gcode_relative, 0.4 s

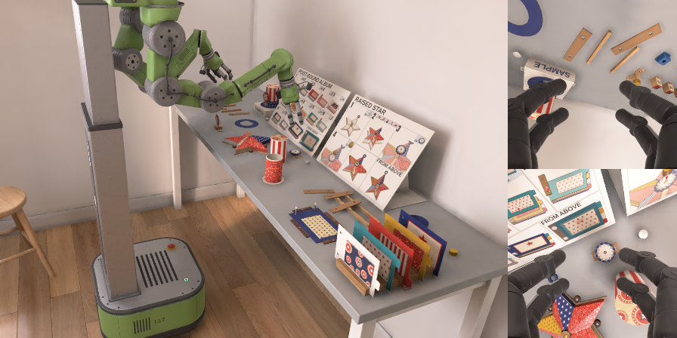R 605 -161 160, 33 3 -94, -37 -92 -16, 56, tips 18 -36 147, 18 36 147, -18 36 146, -18 -36 147. L 494 382 185, 52 23 -82, -45 89 -4, 56, tips 18 36 147, 18 -36 147, -18 -35 147, -18 36 147. Base. Camera -257 -1632 763, 38 81 -44, 91 -41 4

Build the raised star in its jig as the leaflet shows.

T1 G91 G1 X8.3 Y-8.1 Z-72.0 A-1.8 B16.1 C18.6 S55.6
T2 G91 G1 X0.6 Y-0.1 Z-0.3 A0.0 B0.0 C0.0 S56.4
